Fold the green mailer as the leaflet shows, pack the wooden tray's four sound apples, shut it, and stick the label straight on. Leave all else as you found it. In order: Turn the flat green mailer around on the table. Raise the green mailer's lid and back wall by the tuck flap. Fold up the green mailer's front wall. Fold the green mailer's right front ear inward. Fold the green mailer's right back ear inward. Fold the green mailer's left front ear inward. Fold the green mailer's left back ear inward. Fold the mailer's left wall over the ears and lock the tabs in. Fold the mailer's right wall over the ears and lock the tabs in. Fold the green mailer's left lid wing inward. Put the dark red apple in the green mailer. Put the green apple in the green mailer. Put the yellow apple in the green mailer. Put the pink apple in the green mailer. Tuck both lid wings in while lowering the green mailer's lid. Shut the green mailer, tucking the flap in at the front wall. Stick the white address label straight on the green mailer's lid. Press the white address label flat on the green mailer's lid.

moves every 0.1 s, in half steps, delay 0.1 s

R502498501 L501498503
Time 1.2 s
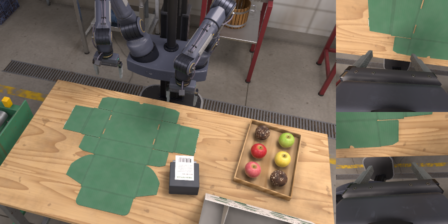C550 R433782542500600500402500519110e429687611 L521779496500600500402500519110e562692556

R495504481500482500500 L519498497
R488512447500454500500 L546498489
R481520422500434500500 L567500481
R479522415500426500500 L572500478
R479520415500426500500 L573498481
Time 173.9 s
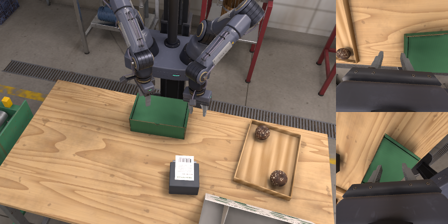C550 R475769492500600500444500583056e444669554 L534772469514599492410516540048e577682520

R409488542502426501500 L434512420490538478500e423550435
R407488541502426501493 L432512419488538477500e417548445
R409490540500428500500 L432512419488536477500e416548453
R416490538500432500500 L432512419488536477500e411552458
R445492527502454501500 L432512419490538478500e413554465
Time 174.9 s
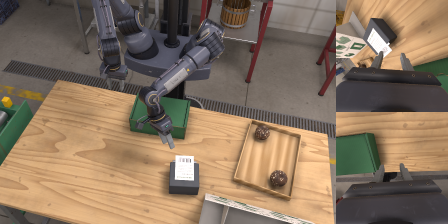C550 R447766505500600500402500519044e429666569 L506778436533588466451547573048e545702503

L502498501
hold
hold
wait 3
L506508500498500473500
L509516499498500447500
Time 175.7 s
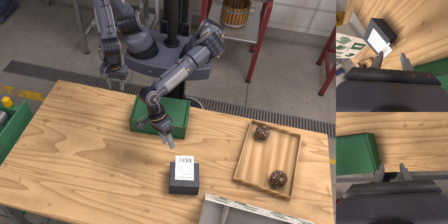C550 R447766505500600500402500519044e429666569 L506778436533588466451547573048e545702503

L504522500498500434500
L507516499496500433500
L506516500496500433500
L509514499497500436500
L522518494497500445500
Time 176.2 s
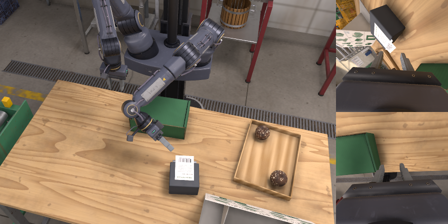C550 R447766505500600500402500519044e429666569 L508783435576555464485568572048e516723505

L536520487498500458500
L546520485499500478500
L549518482
L549514482e532502481
L544514484500500500479
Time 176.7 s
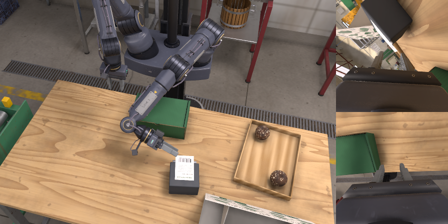C550 R447766505500600500402500519044e429666569 L518787431587533463503570571048e516733504

L529506488
L511494494500500500465
L502486496
L502484496497500501468
L502490494
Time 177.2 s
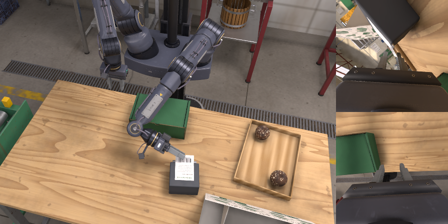C550 R447766505500600500402500519044e429666569 L522788429587533464503570571016e518733502

L503496499500500500500
hold
hold
hold
L501500509
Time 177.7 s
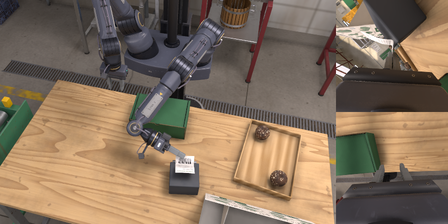C550 R447766505500600500402500519044e429666569 L522786427587532463503572570000e518733503

L503494514
L501480522
L502464527
L501438533
L503420540500496504500
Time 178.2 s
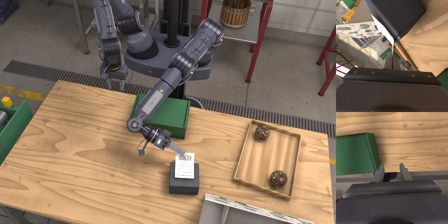C550 R447766505500600500402500519044e429666569 L523781431587533463503571571000e520722503

L502410546494486515500
L501420548489472526500
L499440548486458538500
L495462543483452545500
L494474541482448547500
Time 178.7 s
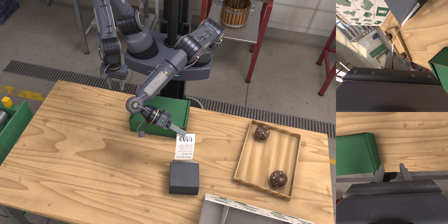C550 R447766505500600500402500519044e429666569 L522763443585549478474574563000e526706506

L492476540482448549500
L490474539482446549500
L488474538480448548500
L487474536480448548500
L487474536482450549500
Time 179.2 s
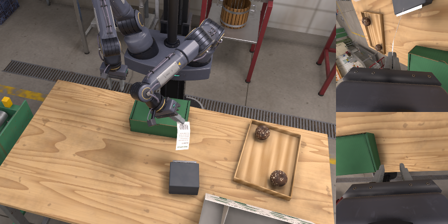C550 R447766505500600500402500519044e429666569 L519756452561579501423559526000e538696508

L486472533482448549500
L486470533482448549500
L483470534484446548500
L483474534487444547500
L484480539497442542500
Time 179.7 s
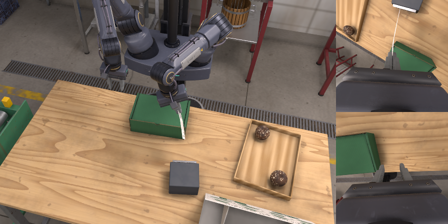C550 R447766505500600500402500519044e429666569 L515749460520598507405521478000e558683515

L484486543510442537500
L483496545525442532500
L484504548536446528500
L483508549546448526500
R504498502 L484508548547452522500
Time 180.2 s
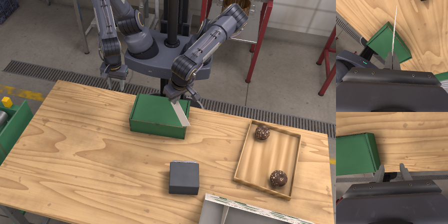C550 R447766505500600500402500519044e429666569 L511748470487597522422504438000e567681518

R523502497 L484510548549450523500
R545504491 L485508546549450523500
R557506487500498500500 L486506544549452523500
R559506488 L485506541549452523500
R559508488 L482506542549450523500
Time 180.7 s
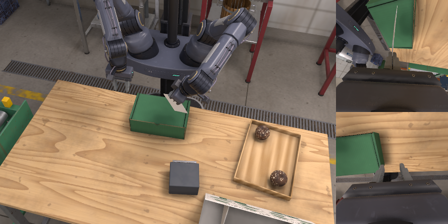C550 R456767502500600500402500519044e433667564 L507750483450572548455526414000e579685517

R555506488 L484504539549450523500
R535504493 L484504539549450523500
L486504533545454521500
L491502522529470514500
L496500509
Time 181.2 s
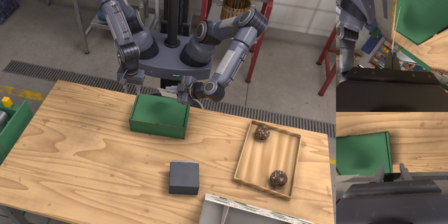C550 R465769500500600500402500519044e436668560 L503752491419540544484556419000e589687520

L498498504502498501500
L499500502
R501500503 L499502502
R507506509 L498516504497500501500
R515512515 L498532504498498504500e513522486
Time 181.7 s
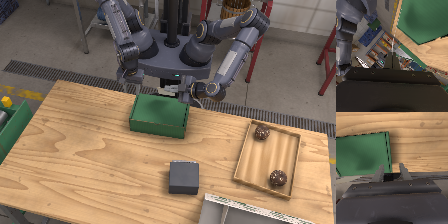C550 R465769500500600500402500519044e436668560 L503752492418538543485558420000e589687520

R518516519e499504493 L500542504498496506500
R520518519e500504494 L500542504493496506500
R517518520 L499536502474498506500
R518516519 L499528497453500508500
R518516519 L499526493441500510500
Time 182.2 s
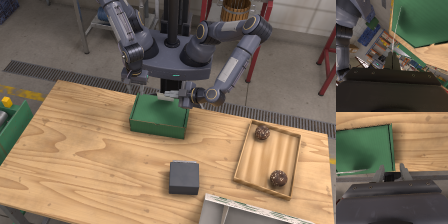C550 R469773504500600500402500519044e436668559 L502762492415538537485550415000e592692518

R518518519 L497526488441500510500
R518516519 L497528486451500508500
R523516516500498500500 L498528488463500506500
R551512502 L499528493474500504500
R577510487 L498522495486500503500
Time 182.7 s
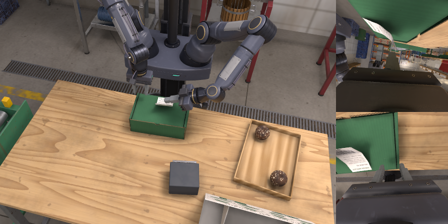C550 R475778508500600500402500518044e441669555 L502770489412544518482505402000e599696519

R557504487 L499512497
R521500496 L500502500498500499500
L498498504
hold
hold
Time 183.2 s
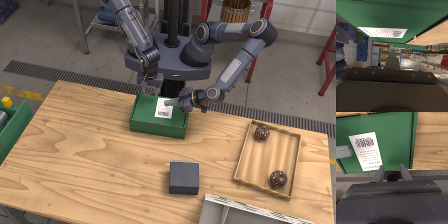C550 R485779506500600500402499518044e445670552 L502772488412544516482500402000e599697519

R524504510504500500500 L542484494500500496510
R549506518510500498500 L583468488498500490520
R564508523512500497500 L609458483496500490500
R562508522512500497500 L604460485498500490529
R560512521512500497500 L605460484500500489500
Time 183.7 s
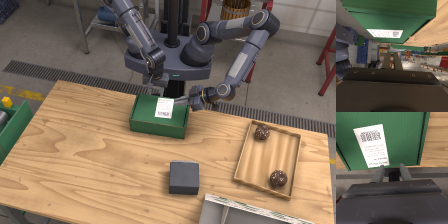C550 R495780509501600507402500518044e451673547 L518766485414549515482499402023e602688530

R554512521512500498500 L604462485498502488510
R536518513507502499500 L605460484498502488500
R517522507 L595464486498500490500
R501520503501500498500 L562476492499500493500
R498512504
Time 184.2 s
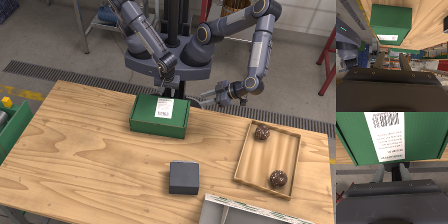C550 R505785512502599514402500519044e456676542 L544757480419557514482500402040e603682538

R497506501
R497504501 L497498503
hold
R499502502
hold
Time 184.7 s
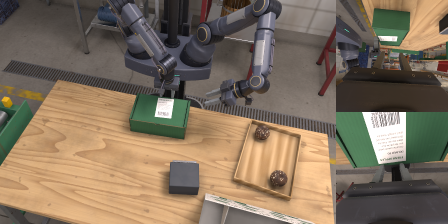C550 R505787512503599514402500518044e456677541 L546756480420558515482500402040e603682538

R499500502
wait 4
L495498502e507506499
hold
hold
hold
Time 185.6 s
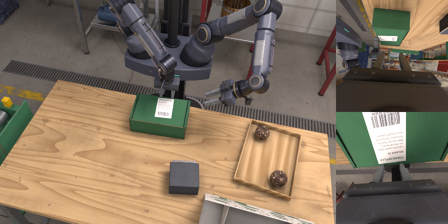C550 R505787512503599514402500518043e457677541 L545756480420558515482500402040e604683538

R498500499
R497500497
R498500495
R498500495
R498500495
R497500492
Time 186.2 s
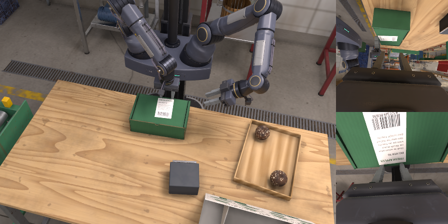C550 R505787511503599514402500518043e457677540 L545756480420558515482500402040e604683538

hold
hold
hold
R498496504
R498490504500498500520
R498480499498488499500
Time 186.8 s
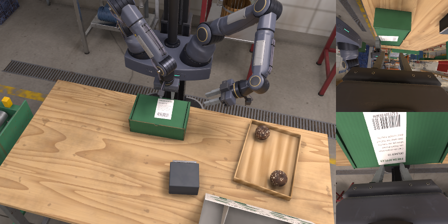C550 R504786510503599514402500518044e456677540 L545756480420558515482500402040e604683538

R499476493496476498526
R497484488496462498500
R495494485496450498515
R496500483495446496500
R496498483495444496506
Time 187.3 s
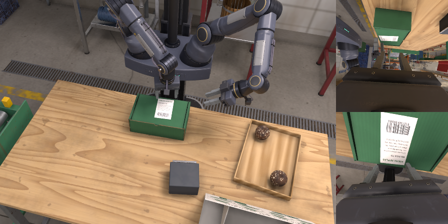C550 R504783507500599511401502483076e454678539 L545756480420558515482500402040e604682538

R496500483494444498500
R496500483494444498506
R496500483495446496500
R496498483495446496507e482516486
R496500483494444498500
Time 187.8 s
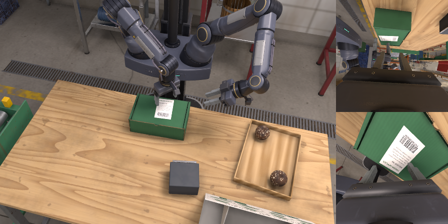C550 R503783502499600507421503438095e451681537 L545756480420558515482500402040e604682538

R497500486494444498506
R498500484494446498500
R498498484497446497506
R496498483497446497500
R496500483495448496503
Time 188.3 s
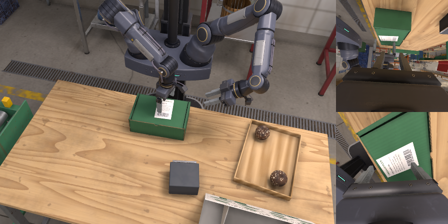C550 R503783497499600502460502408107e448685534 L545756480420558515482500402040e604682538

R498508490494458498500
R498516495496472498500
R499516497498486499500
R498510499
R499506502
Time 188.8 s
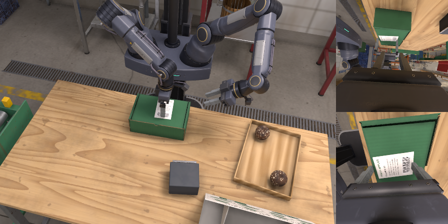C550 R503786495500600500482500402110e446687532 L545756480420558515482500402040e604682538

R498504504
hold
R497502501
hold
hold
hold
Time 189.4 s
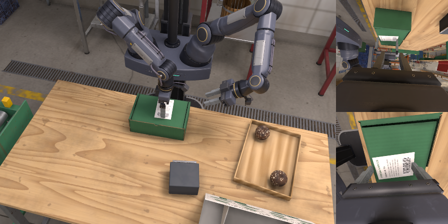C550 R503787495500600500481500402110e446687532 L545756480420558515482500402040e604682538

R497500497500502500500
R497500492
R497500492
R498500495
R498500495
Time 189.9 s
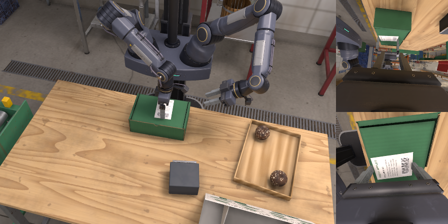C550 R503787494500600501481501402110e447688531 L545756480420558515482500402040e604683538

R499500493
R497500492
R498500495
R498500495
R498500495
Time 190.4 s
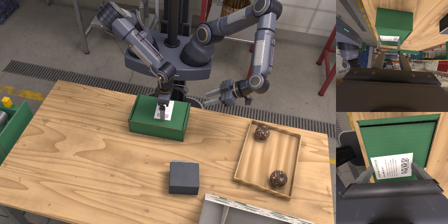C550 R502787492500600501481501402110e447689530 L545756480420558515482500402040e604683538

hold
hold
R499494502
R500488504497502501469
R501480507497508501500
R501478509498516499464
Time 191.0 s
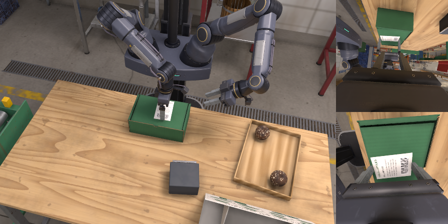C550 R503786492500600500480500402110e447688531 L545756480420558515482500402040e604683538

R498484510500532500500
R497494512500546500460
R501498513500552500500e508490508
R499500513500552500460
R499500513500554500500
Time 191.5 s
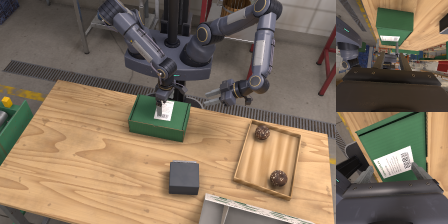C550 R503783494500600500448500415110e449684534 L545756480420558515482500402040e604682538

R499500513500554500460
R501498513500554500469
R499498513500554500479
R499498513498554499500
R499500513498552499496
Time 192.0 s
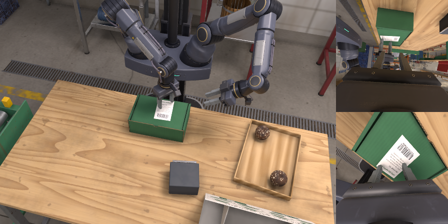C550 R503783497500600500414500449057e452680538 L545756480420558515482500402040e604682538

R499498513500552500500
R500498511500552500495
R500498511500554500500
R499500513500554500496
R499500513500554500500
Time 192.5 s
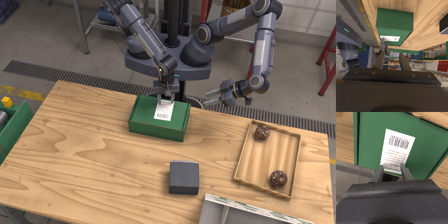C550 R503783499500600500400500494044e456677541 L545756480420558515482500402040e604682538

R499500513500550500500
R499508508500530500500
R498518504
R497522501e499512487
R497518503500500500500e497510488
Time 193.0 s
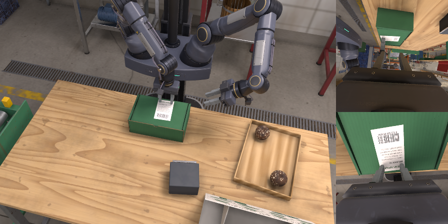C550 R503786501500600500402500522044e459677541 L545756480420558515482500402040e604683538

R498512504
R498512504
R498512504500500500500 L499500502
hold
R498506504
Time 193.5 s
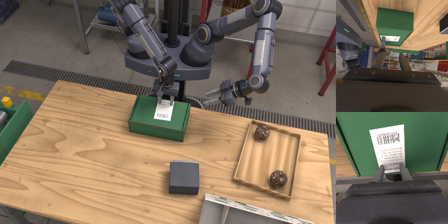C550 R503787501500600500403500522044e458677540 L545756480420558515482500402040e604683538

R498500504
R497492501
R498486495
R494484478
R491492464
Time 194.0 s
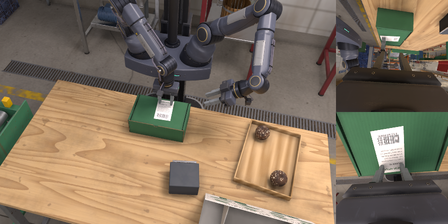C550 R503785499500600500403500522044e458677541 L545756480420558515482500402040e604683538

R492504457
R491512464
R493518480
R498518495
R500514500
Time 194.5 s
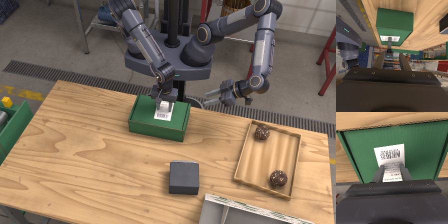C550 R501787492500600500403500522044e458681537 L545756480420558515482500402040e604682538

hold
R499508502
R499500502
R498492499
R499486493
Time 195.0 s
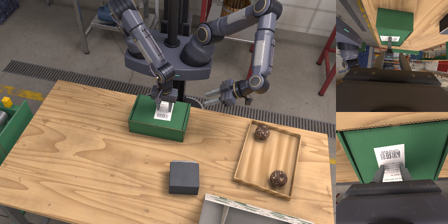C550 R501787492500600501403500522044e458681536 L545757480420558515482500402040e604683538

R496484479
R491492464
R489504459
R492512462
R496510479
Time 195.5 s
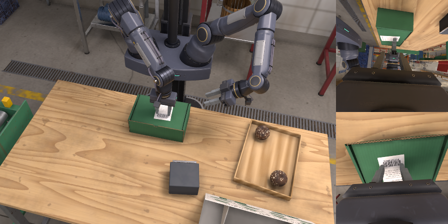C550 R500787483500600501403500522044e458684533 L545756480420558515482500402040e604682538

hold
R497498501
hold
R497500501
R498508504
R497514503
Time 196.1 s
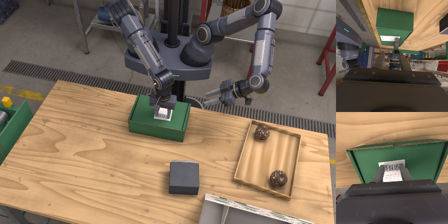C550 R500787482500600500403500522044e458685532 L545756480420558515482500402040e604682538

R497512501
R497512501
hold
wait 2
R497496503
R494476504
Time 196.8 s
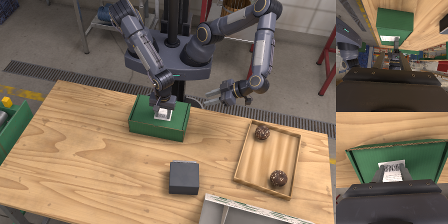C550 R500788482500600501403500522044e458686532 L545756480420558515482500402040e604683538

R485446511
R469422522
R438426533
R411440541
R397450548500500500500
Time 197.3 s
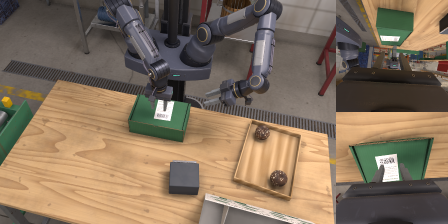C550 R493775485500600500402500522044e452678540 L545756480420557515482500402040e604682538

R397452548
R397450548
R402454546
R437470532
hold
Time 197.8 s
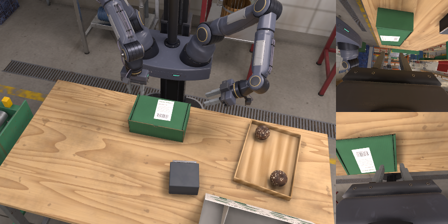C550 R466762498500600499402500522044e435667562 L545756480420557515482500402040e604683538

hold
hold
hold
hold
hold
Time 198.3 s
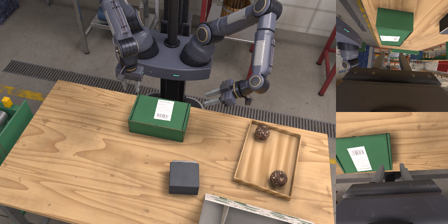C550 R465762498500600500402500522044e435667562 L545756480420558515482500402040e604683538

hold
hold
hold
hold
hold
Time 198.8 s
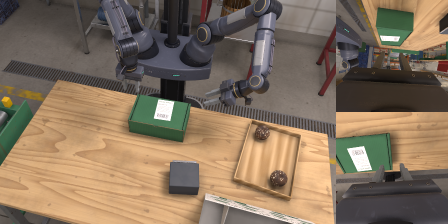C550 R465762498500600500402500522044e435667562 L545756480420558515482500402040e604683538

done
